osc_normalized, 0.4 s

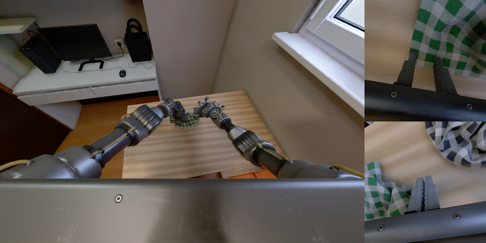R 686 -127 52, 56 12 -82, 2 -99 -13, 2. L 585 29 20, 5 1 -100, 5 -100 -1, 30. Base. Head 0 58. Camera 119 0 815, 53 0 -85, 0 -100 0

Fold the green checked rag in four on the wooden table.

[0.000, 0.000, 0.000, 0.000, 0.000, 0.000, 0.93, -0.002, 0.007, -0.032, -0.002, 0.006, -0.001, 0.46, 0.000, 0.000, 0.000, 0.000, 0.000]
